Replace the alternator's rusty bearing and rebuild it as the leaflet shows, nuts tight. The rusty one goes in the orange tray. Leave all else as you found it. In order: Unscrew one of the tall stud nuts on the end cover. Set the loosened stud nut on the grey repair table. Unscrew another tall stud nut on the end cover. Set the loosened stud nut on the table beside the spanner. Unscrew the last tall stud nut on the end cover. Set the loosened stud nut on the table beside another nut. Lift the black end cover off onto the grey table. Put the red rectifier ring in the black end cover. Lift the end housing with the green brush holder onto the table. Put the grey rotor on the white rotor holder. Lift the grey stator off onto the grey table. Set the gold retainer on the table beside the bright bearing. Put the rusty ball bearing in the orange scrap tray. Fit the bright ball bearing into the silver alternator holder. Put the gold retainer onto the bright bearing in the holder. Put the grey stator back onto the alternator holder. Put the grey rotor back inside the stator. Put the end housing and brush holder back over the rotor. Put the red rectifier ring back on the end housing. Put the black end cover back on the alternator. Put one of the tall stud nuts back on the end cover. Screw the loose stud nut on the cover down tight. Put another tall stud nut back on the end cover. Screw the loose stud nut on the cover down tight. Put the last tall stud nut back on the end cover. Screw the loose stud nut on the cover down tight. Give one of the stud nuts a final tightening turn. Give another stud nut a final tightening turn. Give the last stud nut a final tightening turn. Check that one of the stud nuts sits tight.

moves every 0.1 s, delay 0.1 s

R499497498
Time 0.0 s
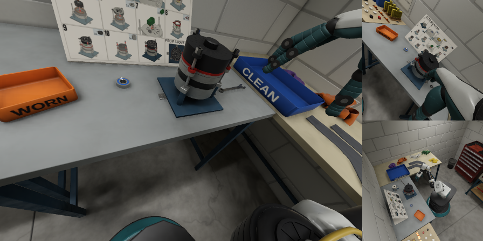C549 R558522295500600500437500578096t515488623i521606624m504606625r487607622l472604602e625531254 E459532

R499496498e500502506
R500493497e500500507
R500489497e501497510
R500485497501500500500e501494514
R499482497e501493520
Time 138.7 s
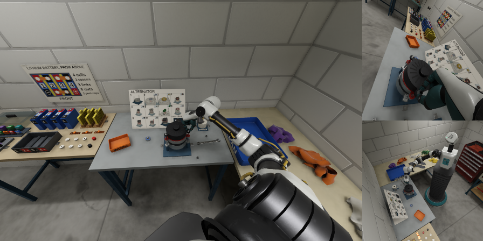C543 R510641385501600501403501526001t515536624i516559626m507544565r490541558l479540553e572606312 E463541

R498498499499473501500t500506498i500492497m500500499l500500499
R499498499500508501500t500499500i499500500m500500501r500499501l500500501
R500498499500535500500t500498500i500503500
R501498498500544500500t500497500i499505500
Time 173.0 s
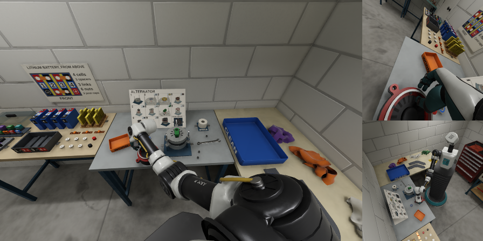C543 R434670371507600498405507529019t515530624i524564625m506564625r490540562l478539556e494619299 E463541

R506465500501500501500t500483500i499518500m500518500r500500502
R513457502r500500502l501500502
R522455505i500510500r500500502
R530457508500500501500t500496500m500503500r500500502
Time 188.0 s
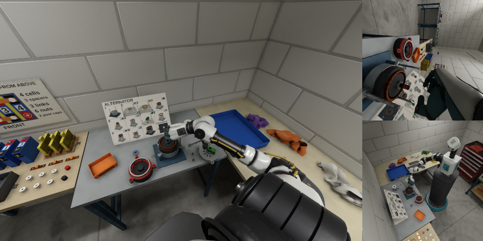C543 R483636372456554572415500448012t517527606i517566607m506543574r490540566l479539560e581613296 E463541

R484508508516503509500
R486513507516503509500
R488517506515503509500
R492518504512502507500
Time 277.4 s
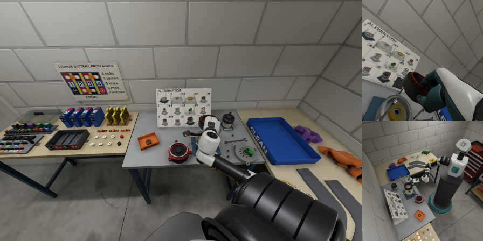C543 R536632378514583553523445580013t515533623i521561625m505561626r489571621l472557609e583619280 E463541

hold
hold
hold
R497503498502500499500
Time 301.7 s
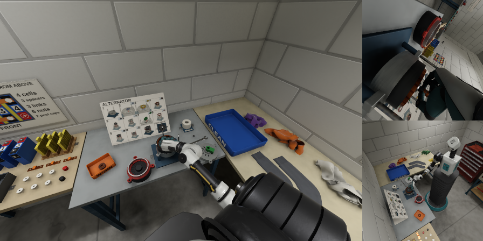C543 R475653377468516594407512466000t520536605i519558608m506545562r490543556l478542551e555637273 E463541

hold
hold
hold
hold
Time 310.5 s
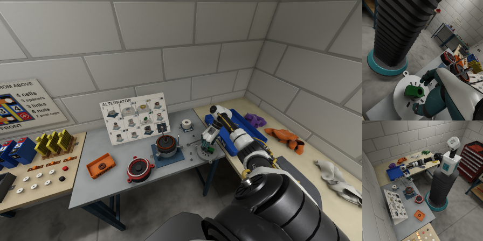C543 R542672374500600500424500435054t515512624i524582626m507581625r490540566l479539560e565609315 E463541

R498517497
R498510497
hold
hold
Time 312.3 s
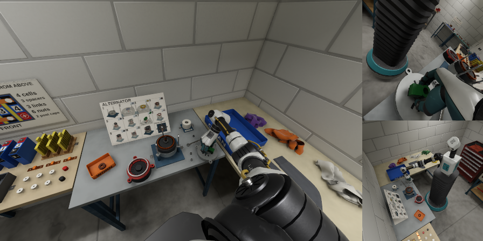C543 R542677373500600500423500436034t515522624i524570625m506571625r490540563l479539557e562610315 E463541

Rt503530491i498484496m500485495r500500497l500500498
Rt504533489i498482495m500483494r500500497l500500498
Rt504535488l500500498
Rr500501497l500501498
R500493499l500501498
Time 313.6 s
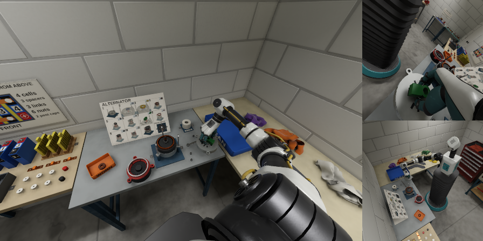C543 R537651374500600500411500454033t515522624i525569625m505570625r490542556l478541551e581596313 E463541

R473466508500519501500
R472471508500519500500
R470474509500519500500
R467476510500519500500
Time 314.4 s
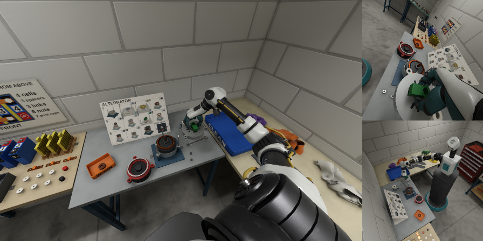C543 R512632383500600500400500506033t515522624i525569625m505570625r490542556l478541551e572601316 E463541

R457486513500516500500
R461489511500512500500
R470492508501508500500
R482495504501505500500
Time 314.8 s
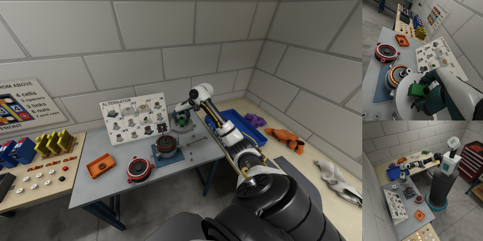C543 R496628388500600500403500526033t515522624i525569625m505570625r490542556l478541551e553610319 E463541

Rt505535487i497482494r500501500
hold
R501496498
hold
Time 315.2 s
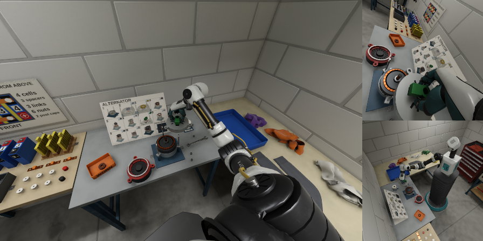C543 R494627389500600500404500529032t517522624i525569625m505570625r490543556l478541551e550611319 E463541

Rt502534487 B499500501
B495497508
B488492521
B479486536
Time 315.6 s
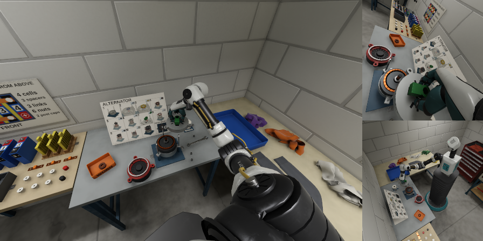C543 R494627389500600500404500529032t517522624i524569625m505570625r490543556l478541551e552611319 E463541

B472481548
B468478555
B467477556
B469478554
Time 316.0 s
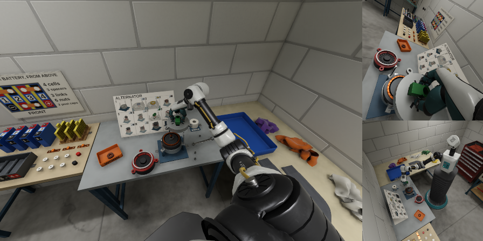C543 R494627389500600501404499529032t516522624i524569625m505570625r490543556l478541551e551611320 E463541

B474482546
Rt501534488m501483493 B480487535
B488492521
hold
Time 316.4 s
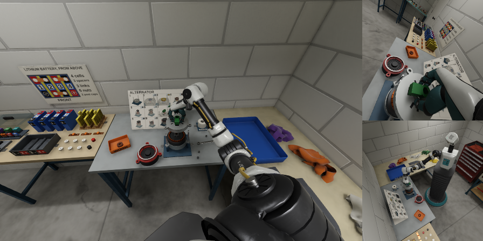C543 R493627389499600500404499529033t516522624i525569625m506570625r490543556l478541551e548611320 E463541

hold
hold
hold
hold
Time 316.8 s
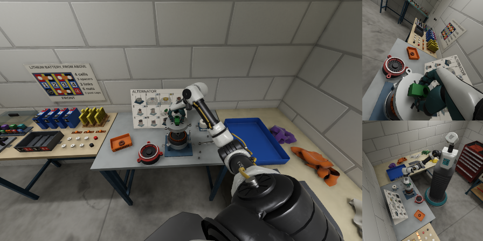C543 R493627389500600500404500529033t515522624i525569625m506570625r490543556l478541551e550611319 E463541

hold
hold
hold
hold
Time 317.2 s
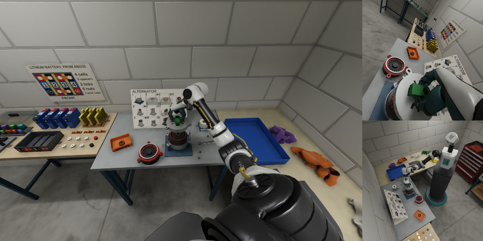C543 R494627389500600500404500529033t515522624i525569625m506570625r490543556l478541551e550611319 E463541

hold
hold
R501498499
R502500499
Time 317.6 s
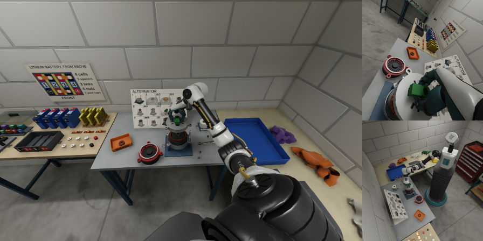C543 R494627389500600500404500529033t515522624i525569625m506570625r490543556l478541551e550611319 E463541

R501507499500501500500
R500514499t504535488i496481494m500483494
R500516498
R500511499
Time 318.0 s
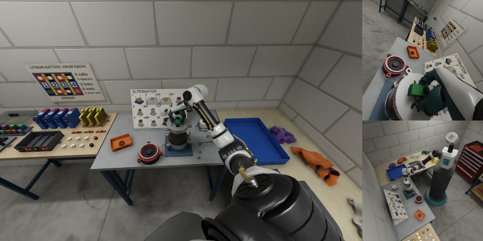C543 R494632389500600500404500530033t515522624i524569625m506570625r490543556l478541551e550613317 E463541

R499504498
hold
R500497498
hold
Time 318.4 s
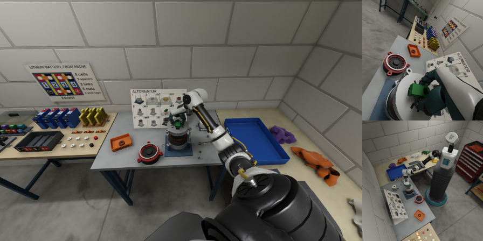C543 R494635389500600500404500530033t515522624i524569625m507570625r490543556l478541551e550613317 E463541

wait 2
R499502498500499500500
R500509498500497500500
R500515498
R500518498
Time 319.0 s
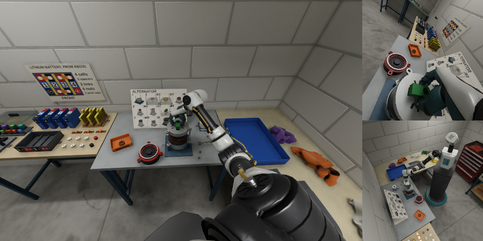C543 R494638389500600500404500527033t515522624i524569625m507570625r490543556l478541551e550614316 E463541

R500519498
R500520498
R499518498
R499516499
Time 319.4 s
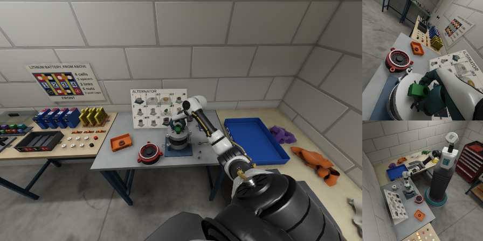C543 R494647389500600500404500527033t515522624i524569625m507570625r490543556l478541551e549617314 E463541

R500512499
R500508498
hold
hold
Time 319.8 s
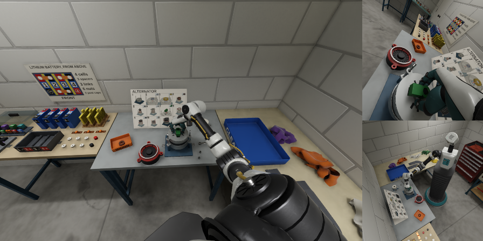C543 R494653389500600500404499527033t515522624i524569625m507570625r490543556l478541551e548618313 E463541

R500499498t503527492i498486496m500487495
Rt501509498i499495499m500495499
Rt500499500i500501500m500501500
Rt500497500i500503500m500503500
Rt500496500i500505500m500505500
Rt500492500i500510500m500510500r500498503l500499501
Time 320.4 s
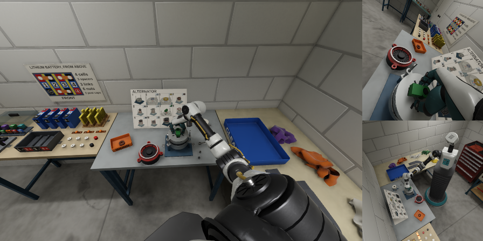C543 R494653389500600500404500527039t515519624i524572625m506573625r490543556l478541551e548618313 E463541

R500499499i500507500r500499503l500498505
Rt499494500m500507500r500498507l500499504
R500497499r500500504l500499503
R500490499t499499500r500500504l501500502
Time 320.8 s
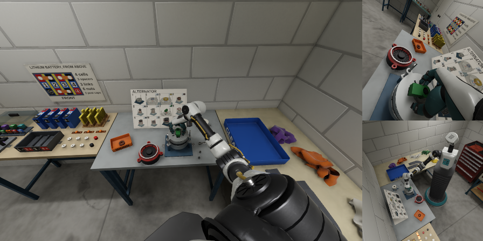C543 R494653389500600500404500527054t515511624i524580625m506581625r490541561l478540555e548618313 E463541

R499480499t500502500m500499500r500500502
R499469498t500503500m500497500r500500502l500500502
R497462498t500507500i500494500m500494500r500499502l500499503
R492458497500500499500t500512500i500488500m500488500r500499502
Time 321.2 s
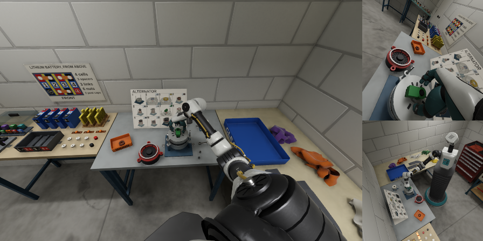C543 R494645389500600500404500527052t515513624i524579625m506581625r490541564l478539557e549616315 E463541

R483459494t500512500i500488500m500488500
R471470490500500499500t500511500i500495500m500488500
R461485487500500499500t500503500i500495500m500494500
R454502485499500498500t500503500m500496500
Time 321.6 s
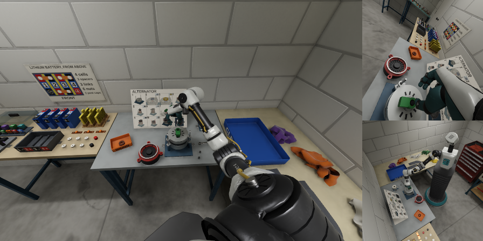C543 R486631387501600500404501527026t515526624i524568625m506566626r490540566l478539560e538616317 E463541

R452513485t500502499i500498499m500498499
R453520485499501498500t501514496i499494498m500493497r500500498l500501498
R455525485500501498500t501505499i499497500m500498499r499500500l500501500
R457528485500500498500t501512497i499493499m500494498r500500498l501501498
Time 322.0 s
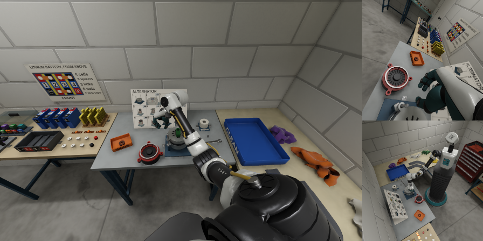C543 R467638381503600499404504528013t515534622i523562624m506561624r490540565l478539559e518620311 E463541

R458530486500500498500t502517494i499490497m499492497r500500497l501501497
R458531486t499494502i501504501m500504502r500500501l500500501
R459531487500500499500l500500502
R463531487500500499500i501508502r500500502l500500502
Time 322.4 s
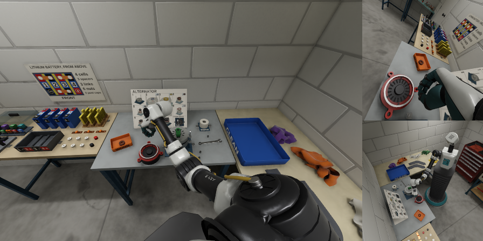C543 R450651376506600498404506528005t516539622i523559624m506559624r490540564l479540558e503621304 E463541

R466529488501501499500r500500501l500500501
R474523490m500501500
R482515493
R491507497500500500500
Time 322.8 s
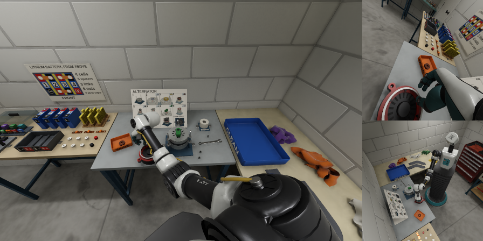C543 R438662372507600498404507529020t515530624i524564625m506564626r490540566l478540559e496620300 E463541

hold
R500498499
hold
hold
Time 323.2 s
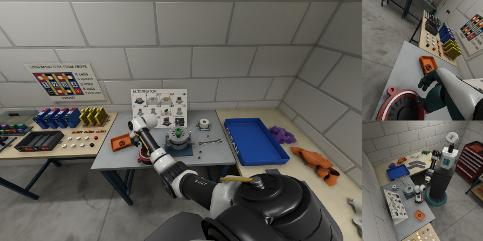C543 R436664372507600498404508528020t515529624i524564625m506564625r490540566l478540560e495619300 E463541

hold
R500507499
R500516499
R500520499501501500500
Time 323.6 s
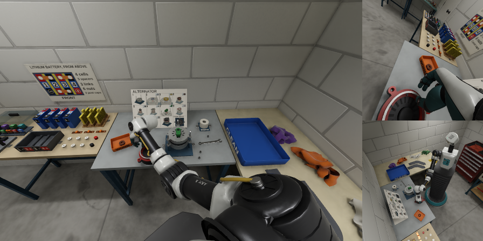C543 R436667372507600498404508528020t515529624i524564625m506564625r490540566l478540560e496620300 E463541

R500517499
R499510499
hold
hold
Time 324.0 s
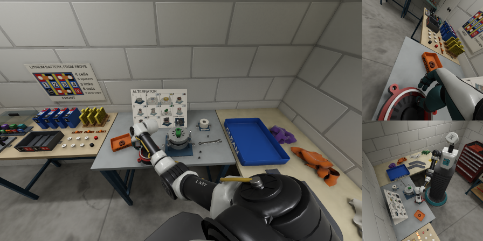C543 R436672372507600498405507529020t515529624i524564625m506564625r490540566l478540560e496620299 E463541

Rt500505500i500495500m500495500
hold
Rt500505500i500495500m500495500
Rt500504500i500495500m500494500
Rt500504500i500495500m500495500
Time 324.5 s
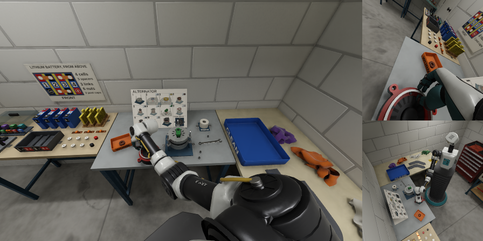C543 R436672372507600498405507529010t515534624i524559625m506559626r490540566l478540560e496620299 E463541

Rt500504500i500495500m500494500
Rt500505500i500495500m500494500
Rt500501500i500497500m500499500
Rt502519492i497491496m499491494r500500498l501500499
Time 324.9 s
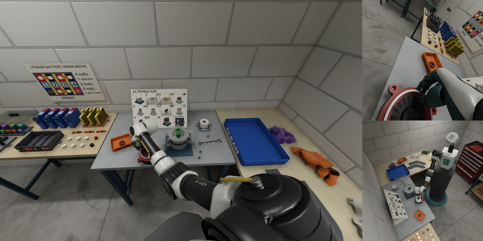C543 R436672372507600498405507529001t515538625i524554626m507553626r490540566l478540560e496620299 E463541

Rt505537479i495483491m498483488r500500497l501500497
Rt508547467i494477486m498477484
Rt508545468r500500497l501500497
Rt508545468i494476486m498477484r500500497
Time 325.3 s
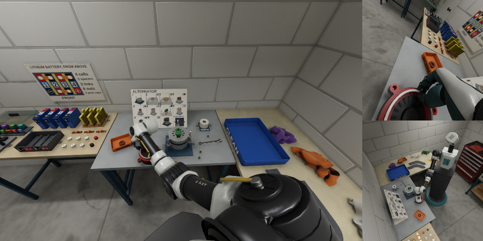C543 R436672372507600498405507529000t515541623i523553625m506552625r490540563l479540557e496620299 E463541

Rt508545469l500500498
R500497499500500500500r500500497l500500498
hold
Rr500501497l500501498
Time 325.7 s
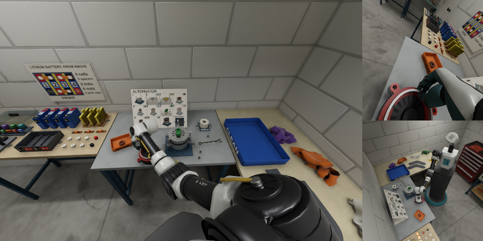C543 R436672372507600498405507529000t515541623i524553625m506552625r490540560l479540554e496620299 E463541

R500492498
R500482498
R500470498r500501498l500501498
R501456499500501500500
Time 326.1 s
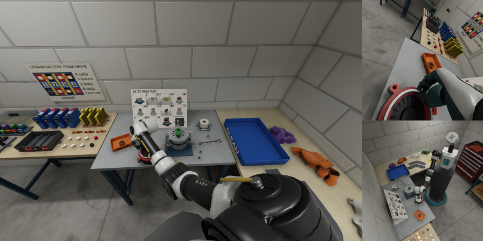C543 R436668372506600498405507529000t515541623i524553625m506552625r490541558l479541553e496620299 E463541

R505447502500502499500
R511443505500503499500r499502499
R521446510499504499500
R530453514499504499500
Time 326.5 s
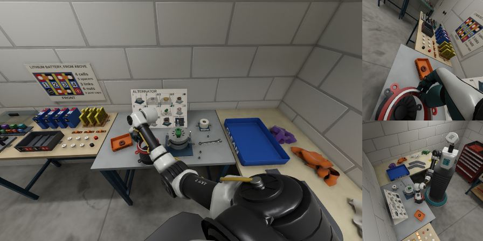C543 R439648374506600498406507532000t515541623i524553625m506552625r490542556l478541551e497618303 E463541

R539461519499505499500
R545470522500505499500
R549480523499505499500
R551488524499505499500
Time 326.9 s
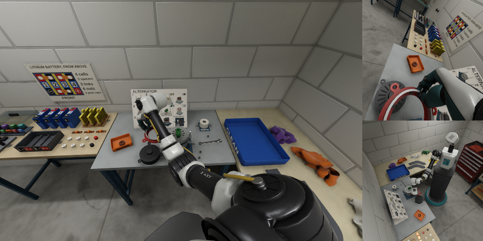C543 R456634382507600498408507539000t515541623i524553625m506552625r490543556l478542551e508616312 E463541

R550494524499505499500
R549498524500504499500
R542501520500503499500
R532502515500502499500
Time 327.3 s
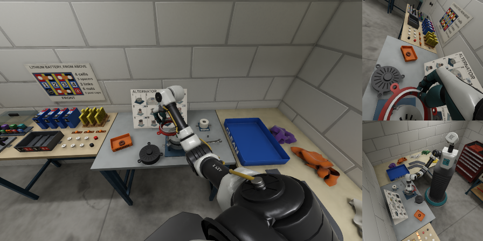C543 R475633392508600496411509544000t515541623i524553625m506552625r490543556l478542551e523614319 E463541

R519500508500501499500
R508499503
R501498499
hold
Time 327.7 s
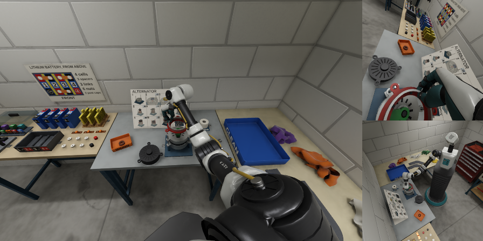C543 R482634396508600496411509545000t515541623i524553625m506552625r490543556l478542551e527613320 E463541

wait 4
R500498498
hold
hold
hold
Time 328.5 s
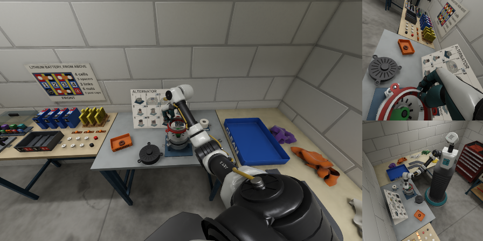C543 R482634396508600496411509545000t515541623i524553625m506552625r490543556l478542551e527613320 E463541

R500504498500499499500
R499511497
R499517497500499499500
R499518498
R499518498
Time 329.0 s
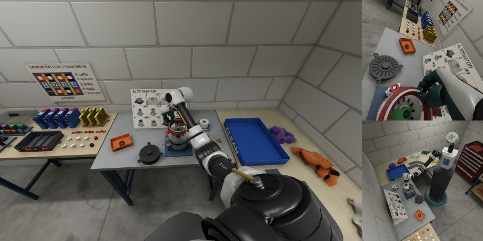C543 R482640395509600496411510544000t515541623i524553625m506552624r490543556l478542551e527615318 E463541

R500519499
R500518499
R500516499
R500512498
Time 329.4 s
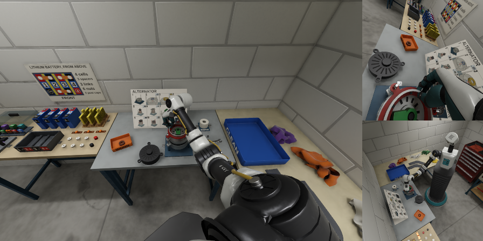C543 R482648395509599496411510544000t515541623i524553625m506552624r490543556l478542551e527617316 E463541

R500507498t507545469i493475486m498477485
hold
hold
R500500498t505536480i495481491m498482490
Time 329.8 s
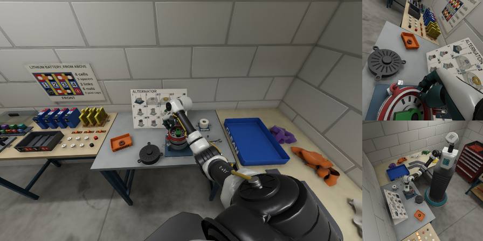C543 R482651395509600496411510544000t515541623i524553625m506552625r490543556l478542551e527617316 E463541

Rt501513495i498493497m499494497
Rt500499500i500501500m500501500
Rt500497500i501503500m500503500
Rt500496500i500505500m500505500
Rt500492500i501510500m500510500r500498504l500499504
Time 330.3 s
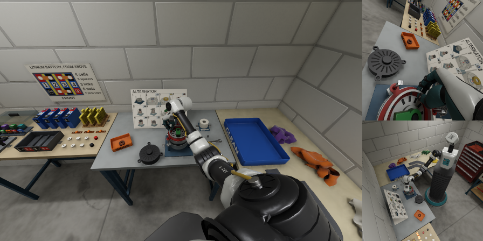C543 R482651396509599496411510544002t515537624i524555625m506555625r490543556l478542551e527617316 E463541

Ri500511500r500499504l500499503
Ri500511501r500498507l501498506
R499497499t500499500i499503500l500500503
R499488499i500499500m500500501r500500503l500500503
